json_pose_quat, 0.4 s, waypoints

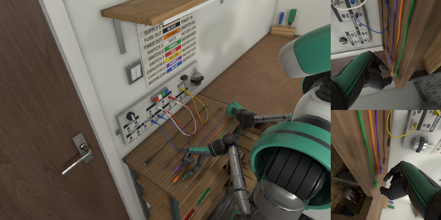R 400 -313 34, 6 -83 -55, 100 3 7, 7, tips 15 31 124, 16 63 125, 6 43 74, -10 41 66, -22 39 60. L 388 162 34, 3 83 -56, -100 -1 -7, 8, tips 15 -31 124, 15 -63 125, 7 -44 74, -10 -40 66, -21 -39 60. Base. Camera 26 596 831, 56 -54 -63, -74 -66 -9
{"right": {"position": [0.400, -0.313, 0.034], "rotation": [0.361, 0.626, 0.618, -0.309], "gripper": 0.007, "thumb": [0.015, 0.031, 0.124], "index": [0.016, 0.063, 0.125], "middle": [0.006, 0.043, 0.074], "ring": [-0.010, 0.041, 0.066], "little": [-0.022, 0.039, 0.060]}, "left": {"position": [0.388, 0.162, 0.034], "rotation": [0.352, -0.638, 0.610, 0.311], "gripper": 0.008, "thumb": [0.015, -0.031, 0.124], "index": [0.015, -0.063, 0.125], "middle": [0.007, -0.044, 0.074], "ring": [-0.010, -0.040, 0.066], "little": [-0.021, -0.039, 0.060]}, "base": [0.000, 0.000, 0.000]}

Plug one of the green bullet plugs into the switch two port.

{"right": {"position": [0.399, -0.315, 0.009], "rotation": [0.366, 0.616, 0.628, -0.304], "index": [0.015, 0.063, 0.125], "middle": [0.007, 0.043, 0.074], "ring": [-0.010, 0.041, 0.065], "little": [-0.021, 0.039, 0.060]}, "left": {"position": [0.388, 0.160, 0.010], "rotation": [0.349, -0.643, 0.604, 0.314], "middle": [0.007, -0.044, 0.075]}}
